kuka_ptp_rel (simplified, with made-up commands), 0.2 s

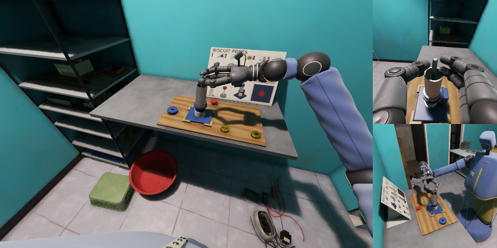R joints 62 27 -39 112 -60 13 165, 685 162 224, -7 97 -24, 100 8 1, 20, tips 0 -22 176, 15 21 177, -15 21 178. Torso joints 470. Base. Camera 134 27 472, 68 27 -68, 37 -93 0

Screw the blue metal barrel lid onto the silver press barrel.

PTP_REL {A1 1.80, A2 0.02, A3 0.33, A4 -0.10, A5 -0.97, A6 0.31, A7 0.87}
GRIP(21.7)
